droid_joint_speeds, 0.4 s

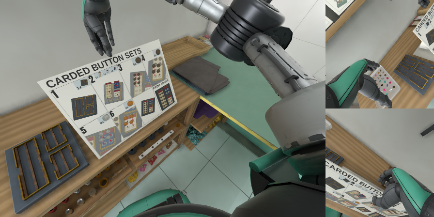R joints 104 18 -75 74 -100 93 -144, 558 -18 284, -30 -11 -95, 90 30 -32, 45, tips 15 18 124, 21 77 125, 4 78 125, -12 78 122, -27 80 109. L joints -29 69 79 132 89 -97 22, 334 395 322, 0 0 -100, -100 0 0, 96, tips 15 12 123, 21 -106 124, 4 -106 125, -13 -107 122, -28 -104 102. Torso joints 242. Base. Head -22 44. Camera 130 -31 489, 57 -27 -77, -37 -93 5

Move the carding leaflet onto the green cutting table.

[-0.08, -0.12, -0.06, -0.33, 0.13, 0.15, -0.28, 0.84, 0.003, 0.034, -0.007, 0.000, -0.021, -0.003, 0.000, -0.014, -0.002, 0.000, -0.006, 0.000, 0.000, -0.006, 0.000, 0.00, 0.00, 0.00, 0.00, 0.00, 0.00, 0.00, 0.00, 0.000, 0.000, 0.000, 0.000, 0.000, 0.000, 0.000, 0.000, 0.000, 0.000, 0.000, 0.000, 0.000, 0.000, 0.000, 0.000, 0.000, 0.000, 0.000, 0.00, 0.00]
